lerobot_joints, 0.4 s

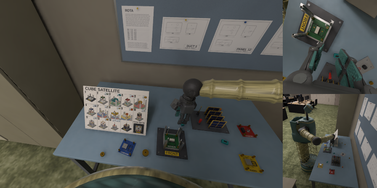R joints 105 39 67 122 93 72 -29, 598 -75 160, -1 0 -100, 94 33 0, 45. Torso joints 711. Base. Camera 130 24 745, 70 22 -68, 30 -95 0
{"j1.pos": 105.0, "j2.pos": 38.7, "j3.pos": 66.9, "j4.pos": 121.9, "j5.pos": 93.3, "j6.pos": 72.4, "j7.pos": -29.1, "grip.pos": 40, "t1.pos": 711.2, "forward.pos": 0.0, "left.pos": 0.0, "turn_left.pos": 0.0}

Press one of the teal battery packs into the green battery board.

{"j1.pos": 100.7, "j2.pos": 37.6, "j3.pos": 65.0, "j4.pos": 113.1, "j5.pos": 90.5, "j6.pos": 69.8, "j7.pos": -43.7, "grip.pos": 55, "t1.pos": 711.0, "forward.pos": -0.1, "left.pos": 0.0, "turn_left.pos": 0.0}
